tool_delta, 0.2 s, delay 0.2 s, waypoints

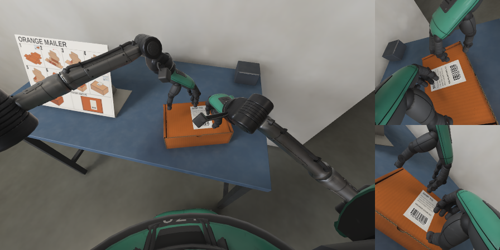R 87 403 323, -4 99 16, -20 -16 96, 40, tips 15 18 125, 21 73 125, 4 73 125, -12 72 121, -27 75 109. L -15 392 374, -10 99 -13, -94 -14 -32, 81, tips 15 1 125, 21 -95 126, 4 -94 126, -13 -95 122, -27 -92 108. Base. Head -5 50. Camera 548, 0 81 59, 100 -1 0

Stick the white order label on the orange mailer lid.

R443505460492504476549t500474499i500526500m500529500r500527500l500524496 L500549479509497470515t500511498i500489498m500488499r500489500l499488494 B500500500 E501500
